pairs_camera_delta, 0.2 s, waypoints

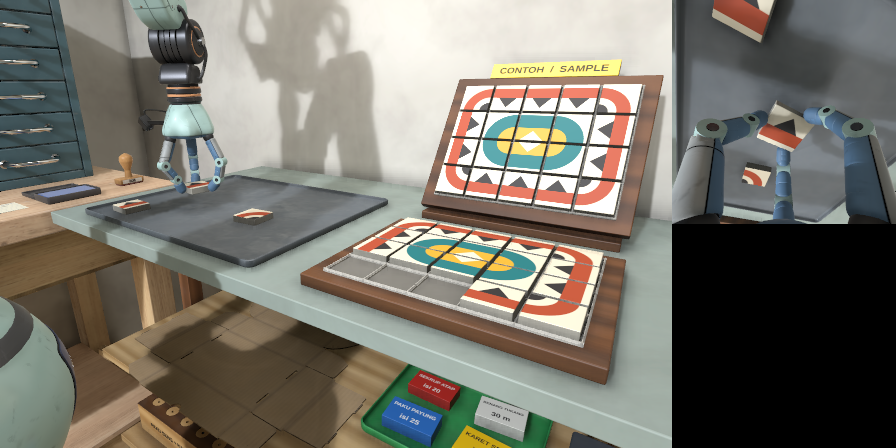R -271 -78 810, 2 95 32, 68 -25 69, 49, tips 0 -29 146, 30 17 146, -30 16 146. Base. Camera 229, -1 -95 -31

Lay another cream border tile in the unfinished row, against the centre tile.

position x=+30 y=-5 z=-35 rotation rx=-0.2 ry=+6.0 rz=+2.4 grip=-15 thumb thumb_x=+0 thumb_y=+18 thumb_z=-7 index index_x=-28 index_y=-13 index_z=-12 middle middle_x=+28 middle_y=-13 middle_z=-12 | base forward=+0 left=+0 turn_left=+0.0
